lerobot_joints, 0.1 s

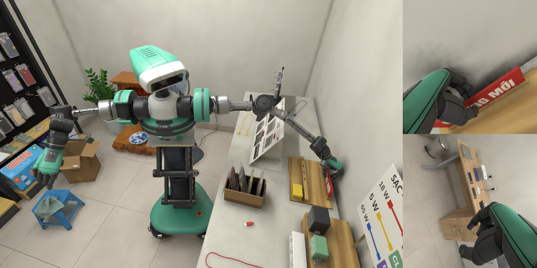R joints 109 73 -82 114 64 -86 18, 496 -352 1217, 10 -45 -89, 98 20 1, 19, tips 15 23 124, 15 71 126, 6 43 74, -10 40 66, -21 39 59. L joints 42 95 -77 49 94 -34 40, 236 869 927, -2 0 -100, -26 -97 0, 13, tips 15 -33 124, 24 -61 126, 6 -60 126, -10 -40 66, -21 -39 60. Torso joints 323. Base. Camera 969 257 1828, -77 -6 -63, -3 100 -5
{"right_j1.pos": 108.6, "right_j2.pos": 72.7, "right_j3.pos": -81.6, "right_j4.pos": 113.8, "right_j5.pos": 64.3, "right_j6.pos": -86.0, "right_j7.pos": 17.5, "right_grip.pos": 20, "right_thumb_x.pos": 14.6, "right_thumb_y.pos": 22.8, "right_thumb_z.pos": 124.2, "right_index_x.pos": 15.5, "right_index_y.pos": 71.0, "right_index_z.pos": 125.6, "right_middle_x.pos": 6.5, "right_middle_y.pos": 43.4, "right_middle_z.pos": 74.2, "right_ring_x.pos": -9.6, "right_ring_y.pos": 40.5, "right_ring_z.pos": 65.8, "right_little_x.pos": -21.4, "right_little_y.pos": 39.1, "right_little_z.pos": 59.2, "left_j1.pos": 42.4, "left_j2.pos": 95.1, "left_j3.pos": -77.4, "left_j4.pos": 48.9, "left_j5.pos": 93.7, "left_j6.pos": -33.8, "left_j7.pos": 40.2, "left_grip.pos": 13, "left_thumb_x.pos": 15.0, "left_thumb_y.pos": -32.9, "left_thumb_z.pos": 124.4, "left_index_x.pos": 23.8, "left_index_y.pos": -60.9, "left_index_z.pos": 125.5, "left_middle_x.pos": 6.2, "left_middle_y.pos": -60.2, "left_middle_z.pos": 125.5, "left_ring_x.pos": -9.8, "left_ring_y.pos": -40.5, "left_ring_z.pos": 65.9, "left_little_x.pos": -21.1, "left_little_y.pos": -38.9, "left_little_z.pos": 59.6, "t1.pos": 322.8, "forward.pos": 0.0, "left.pos": 0.0, "turn_left.pos": 0.0}

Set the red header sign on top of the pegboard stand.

{"right_j1.pos": 108.6, "right_j2.pos": 72.6, "right_j3.pos": -81.6, "right_j4.pos": 113.8, "right_j5.pos": 64.3, "right_j6.pos": -86.0, "right_j7.pos": 17.5, "right_grip.pos": 20, "right_thumb_x.pos": 14.7, "right_thumb_y.pos": 22.6, "right_thumb_z.pos": 124.2, "right_index_x.pos": 15.4, "right_index_y.pos": 70.6, "right_index_z.pos": 125.6, "right_middle_x.pos": 5.7, "right_middle_y.pos": 43.5, "right_middle_z.pos": 74.3, "right_ring_x.pos": -9.6, "right_ring_y.pos": 41.0, "right_ring_z.pos": 65.1, "right_little_x.pos": -20.8, "right_little_y.pos": 39.5, "right_little_z.pos": 58.6, "left_j1.pos": 42.4, "left_j2.pos": 95.0, "left_j3.pos": -77.2, "left_j4.pos": 48.9, "left_j5.pos": 93.7, "left_j6.pos": -34.0, "left_j7.pos": 40.2, "left_grip.pos": 4, "left_thumb_x.pos": 14.9, "left_thumb_y.pos": -36.9, "left_thumb_z.pos": 124.4, "left_index_x.pos": 23.8, "left_index_y.pos": -54.9, "left_index_z.pos": 125.5, "left_middle_x.pos": 6.3, "left_middle_y.pos": -54.2, "left_middle_z.pos": 125.5, "left_ring_x.pos": -9.9, "left_ring_y.pos": -40.7, "left_ring_z.pos": 65.8, "left_little_x.pos": -20.9, "left_little_y.pos": -38.8, "left_little_z.pos": 59.7, "t1.pos": 322.9, "forward.pos": 0.0, "left.pos": -0.1, "turn_left.pos": 0.0}
